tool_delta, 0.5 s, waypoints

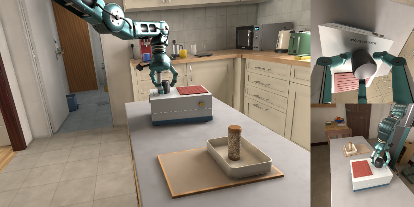R 20 222 974, 7 95 29, 24 -30 92, 62, tips 0 -40 153, 34 20 152, -34 19 152. Base. Camera 1178, -2 29 96, 100 8 0

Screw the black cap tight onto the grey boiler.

R500501500500538376501t500500500i500500500m500500500 B500500500
